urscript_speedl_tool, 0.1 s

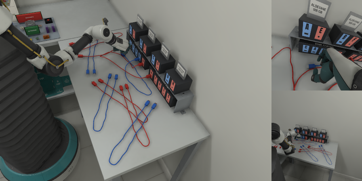R -40 780 1012, -1 95 32, 99 -2 10, 15, tips 17 26 107, 17 68 108, 6 43 74, -10 41 66, -21 39 60. Base. Camera 825, 4 75 66, 100 -6 0

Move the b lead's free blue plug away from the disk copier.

speedl(in_tool([-0.046, 0.047, 0.006, 0.27, -0.06, -1.05]), a=5)
rq_move(211)
set_thumb([0.001, 0.041, -0.002])
set_index([0.006, -0.021, -0.011])
set_middle([0.000, 0.000, -0.015])
set_ring([0.000, -0.001, -0.019])
set_little([0.005, 0.008, -0.014])
set_base([0.000, 0.000, 0.00])
